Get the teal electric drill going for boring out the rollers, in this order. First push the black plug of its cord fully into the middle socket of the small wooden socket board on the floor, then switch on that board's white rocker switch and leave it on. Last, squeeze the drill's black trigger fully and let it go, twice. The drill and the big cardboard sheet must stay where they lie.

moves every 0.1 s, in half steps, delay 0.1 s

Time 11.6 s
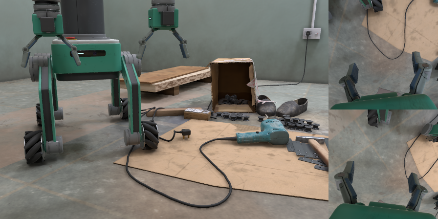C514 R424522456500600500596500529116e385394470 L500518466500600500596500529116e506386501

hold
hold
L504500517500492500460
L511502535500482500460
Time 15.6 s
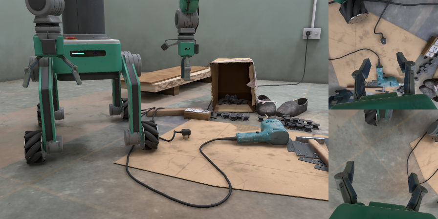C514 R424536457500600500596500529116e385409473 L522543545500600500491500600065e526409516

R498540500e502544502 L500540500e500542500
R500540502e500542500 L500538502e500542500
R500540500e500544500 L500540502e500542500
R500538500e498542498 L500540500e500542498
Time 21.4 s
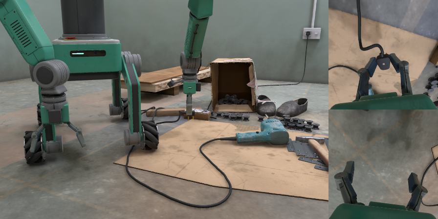C514 R424581457500600500596500529116e384453471 L529581570500600500508500600034e532457522

L530496607500516500500e511534562
L532500607500516500500e510534568
L532500607500518500500e507534573
L532500607500518500500e506532577
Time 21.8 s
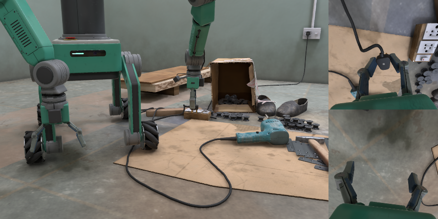C514 R424581457500600500596500529116e384453471 L535580592500600501520500598034e535463535

L531502603500516500500e501528578
L529506601502514500500
L524506585502512500500
L519506564500510498500
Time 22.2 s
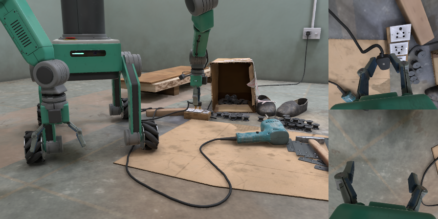C514 R424581457500600500596500529116e384453471 L541581613499600501531500595034e535470552

L510502537
L503500515
hold
hold
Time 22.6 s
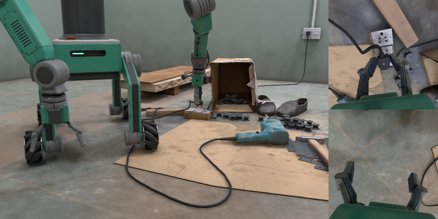C514 R424581457500600500596500529116e384453471 L544583623500600501535499594034e535472560

L500496500500502500500
hold
hold
hold
L498502500
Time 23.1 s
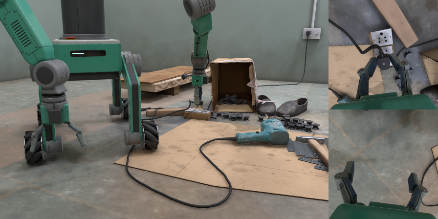C514 R424581457500600500596500529116e384453471 L544582623500600501536499593034e535472560

L498506502500502500500
L497510503502504500500
L497508503502506500500
L498508502
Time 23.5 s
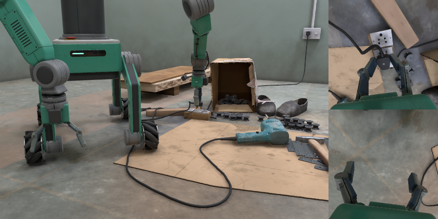C514 R424581457500600500596500529116e384453471 L544584623499600502537499593034e534472561

L500506502
L500508500
L500508500
L500506500
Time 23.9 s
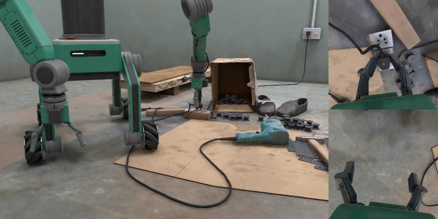C514 R424581457500600500596500529116e384453471 L543587623499600502538499592034e533473563

L500506500
hold
hold
hold
L500506500
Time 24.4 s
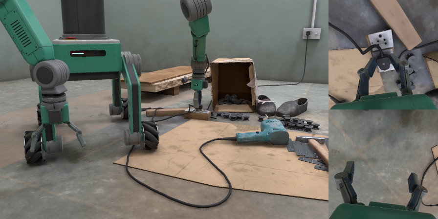C514 R424581457500600500596500529116e384453471 L543588623500600502539498592034e532473564

L500512500
L498516500
L498516500
L500520498
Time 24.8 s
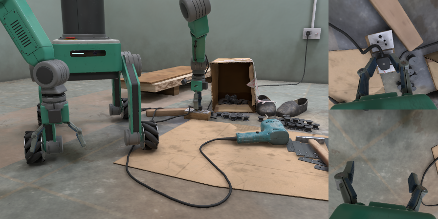C514 R424581457500600500596500529116e384453471 L543589623499600502539499592034e532474565

L500524498
L500520498
hold
L500510498
L500504498
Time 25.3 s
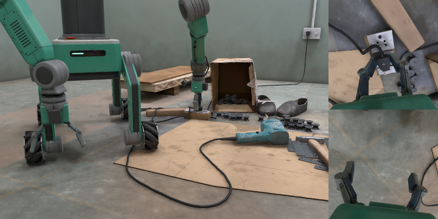C514 R424581457500600500596500529116e384453471 L543591623499600502539499592034e531474567

hold
hold
L500498500500500500500
hold
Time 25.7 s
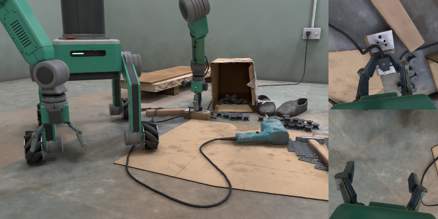C514 R424581457500600500596500529116e384453471 L543591623499600502539499592034e531474567

hold
hold
L500500500500500500523
hold
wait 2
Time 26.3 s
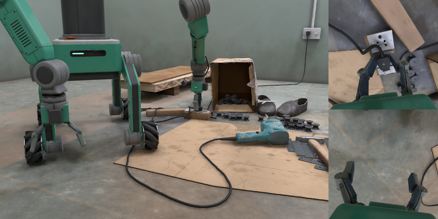C514 R424581457500600500596500529116e384453471 L543591623499600502539498592034e531474566

hold
hold
L500496500
L500488500
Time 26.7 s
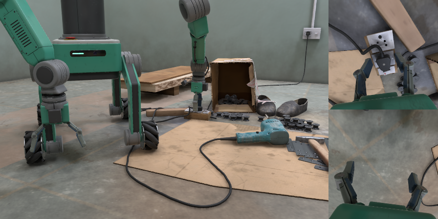C514 R424581457500600500596500529116e384453471 L543591623499600502539499592057e531474567

L502478498
L518472500505500497500
L538472502512500492500
L554480508519500490500
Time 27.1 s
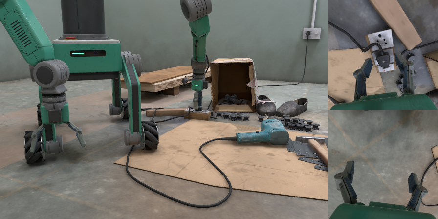C514 R424581457500600500596500529116e384453471 L545587623500600503539497592057e533473563

L559492509523500489500
L550504507519500490500
L532512505511500494500
L514510503505500497500
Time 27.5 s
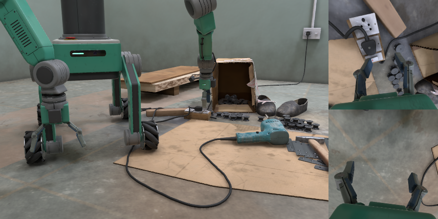C514 R424581457500600500596500529116e384453471 L556586625507598517538482591057e536471560

hold
hold
hold
hold
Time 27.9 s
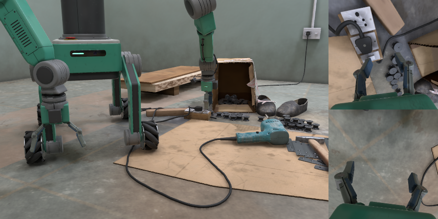C514 R424581457500600500596500529116e384453471 L557587625508598519538479590057e536471561

L498500502
L497504503
L498506502
L500506500
L500508500
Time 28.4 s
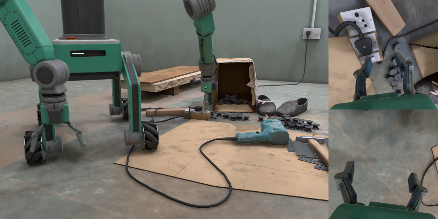C514 R424581457500600500596500529116e384453471 L557589625508598519538479590057e535472562

L500508502
L500510502
L500498502
hold
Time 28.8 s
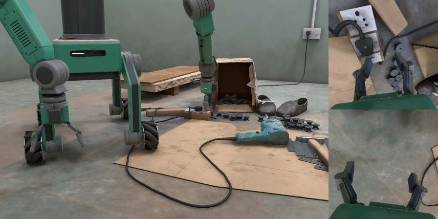C514 R424581457500600500596500529116e384453471 L557590625508598518538481590057e535472564

hold
hold
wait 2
L500482500500500500527
L500462498498498500500
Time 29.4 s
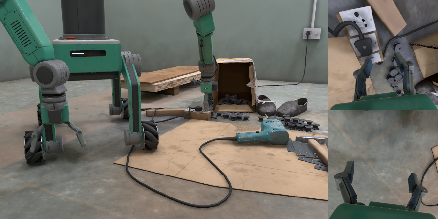C514 R424581457500600500596500529116e384453471 L557589625508598519538480590057e535472563

L502442480496496501500
L501432457493494503500
L499442428493494505500
L500460408493492503500
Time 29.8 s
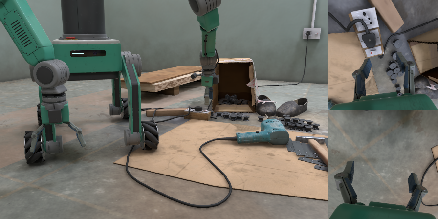C514 R424581457500600500596500529116e384453471 L557579621507598516536483592072e540467553

L501480394491492502500e514460427
L501492392491492502500e508464436
L501498392491492504500e508466444
L502500390491492504500
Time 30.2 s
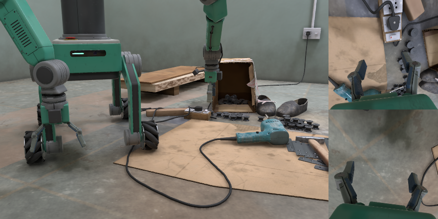C514 R424581457500600500596500529116e384453471 L558574601504599511531488594084e544459538

L501498392491494502500
L501498392491494502500
L500498396493494503500
L503498404493492503500
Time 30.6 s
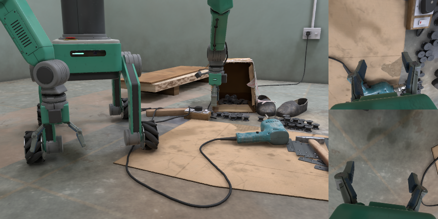C514 R424581457500600500596500529116e384453471 L558574578502600505526495596084e546451528

L500498426494494501500
L502498451496496501500e497488485
L499498475e496496491
L500498492e498498498
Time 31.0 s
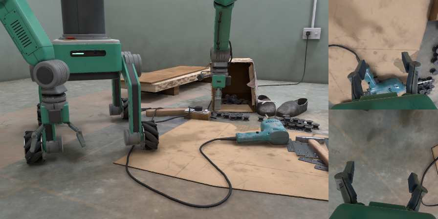C514 R424581457500600500596500529116e384453471 L558575562500600501522499598084e547446523

hold
hold
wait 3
L500496502
hold
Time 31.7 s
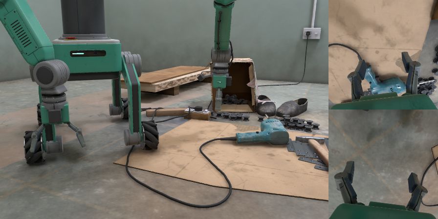C514 R424581457500600500596500529116e384453471 L558575561500600501522499598084e546446522

hold
hold
B503501501
B511503504
B524506508
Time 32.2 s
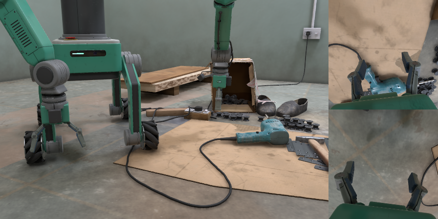C514 R424581456500600500596500529116e385453471 L558574561500600501522499598084e547446522

B537509513
B548512517
B556514520
B561515521
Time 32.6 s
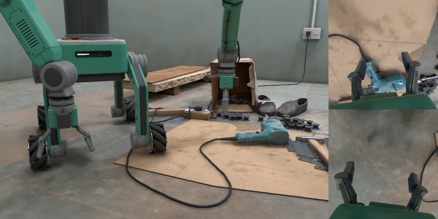C514 R433581447500600500595500531116e395453458 L564574555500600501519499598084e555446514

B564516522
B564516522
B561515522
B555514520
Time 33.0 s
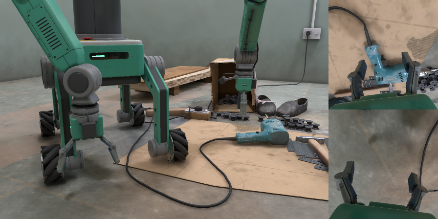C514 R453581425500600500593500537116e415453433 L577574542500600501513499599085e572446500

B547512517
B537509513
B525506509
B512503504
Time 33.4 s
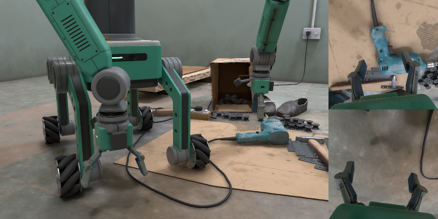C514 R474581406500600500591500542116e432453415 L591575530500600501507499600084e585446489

hold
hold
hold
hold
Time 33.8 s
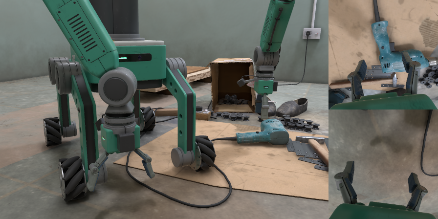C514 R476581404500600500590500543116e435453412 L593575528500600501507499600084e587446488

L499516506500502500500
L498538510
L497564514498504500500
L497578514498504500500
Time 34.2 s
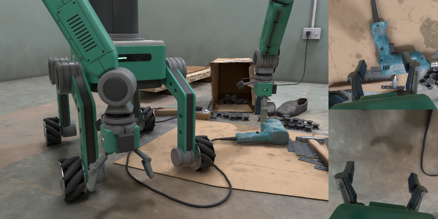C514 R476581404500600500590500543116e435453412 L592578529499600501508499600084e586449491

L495574511498504500500
L499556504
L500542500
L500532500
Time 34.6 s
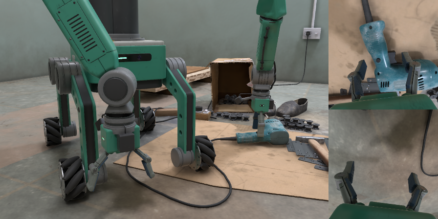C514 R476581404500600500590500543116e435453412 L592593531499600500510500599085e580461503

L500516500
L500504500500500498500
hold
hold
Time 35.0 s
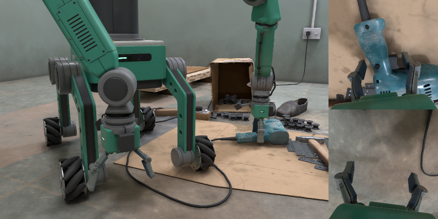C514 R476581404500600500590500543116e435453412 L592598531500600500510500600084e577464507

L500496500500500500460
L500496500500500500460
L500496500500500500460
hold
hold
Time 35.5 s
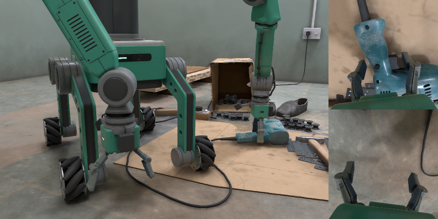C514 R476581404500600500590500543116e435453412 L592598531500600500510500600084e577464507

L500498500500500500460
L500498502500500500490
L500498502500500500490
L500498502500500500490
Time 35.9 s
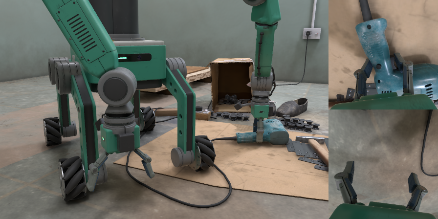C514 R476581404500600500590500543116e435453412 L592598531500600500510500599054e577464507

hold
hold
hold
hold
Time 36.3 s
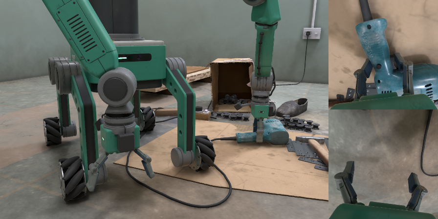C514 R476581404500600500590500543116e435453412 L592598531500600500510500599054e577464507

L500498502500500500521
hold
hold
hold
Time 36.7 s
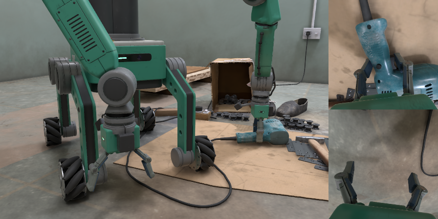C514 R476581404500600500590500543116e435453412 L592598531500600500510500599056e577464507

L500496498
hold
hold
hold
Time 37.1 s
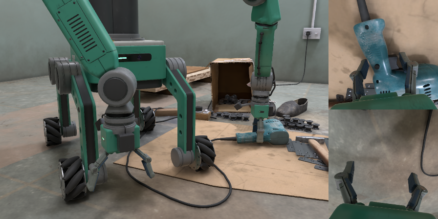C514 R476581404500600500590500543116e435453412 L592598531500600500510500599075e577464507

hold
hold
hold
L498498498
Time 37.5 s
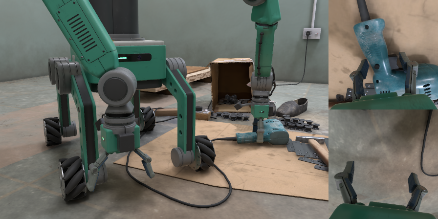C514 R476581404500600500590500543116e435453412 L592598531500600500510500599075e577464507

hold
hold
hold
L500496500500500500460
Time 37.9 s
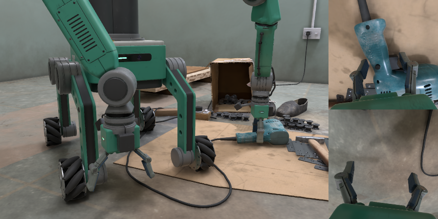C514 R476581404500600500590500543116e435453412 L592598531500600500510500599075e577464507

L500496500500500500460
L500498500500500498460
L500498502500500498460
L500498502500500500490
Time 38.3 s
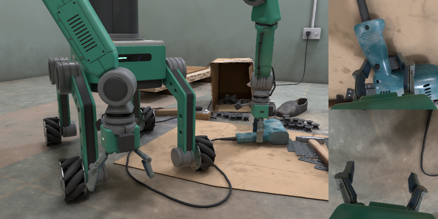C514 R476581404500600500590500543116e435453412 L592598531500600500510500599054e577464507

L500498502500500500490
L500498502500500500490
hold
hold
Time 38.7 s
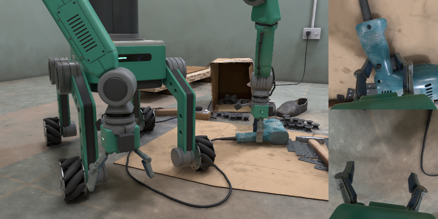C514 R476581404500600500590500543116e435453412 L592598531500600500510500599054e577464507

hold
hold
hold
L500498502500500500537
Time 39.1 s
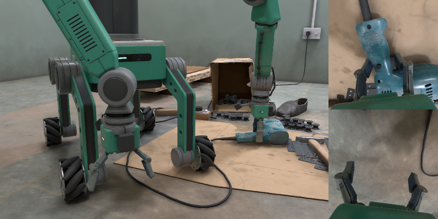C514 R476581404500600500590500543116e435453412 L592598531500600500510500599054e577464507

hold
hold
L500498498498500500500
hold
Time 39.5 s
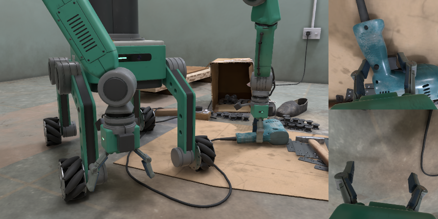C514 R476581404500600500590500543116e435453412 L592598532500600500510500599080e577464507

hold
L500490500
L500476500
L500458498
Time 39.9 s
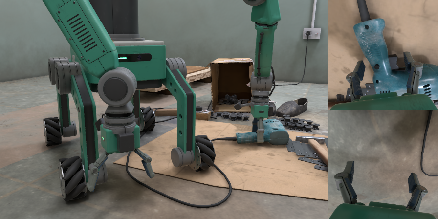C514 R476581404500600500590500543116e435453412 L592598531500600500510500599091e577464507

L500438498e527458444
L500422500
L500410500
L500408500
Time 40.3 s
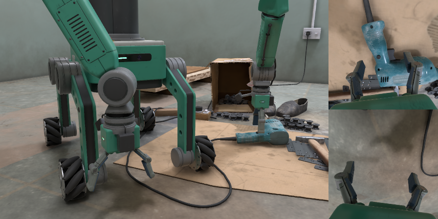C514 R476581404500600500590500543116e435453412 L592587531500600500510500599091e583456497

L498414500
L498430502
L498448500e512466474
L500468500
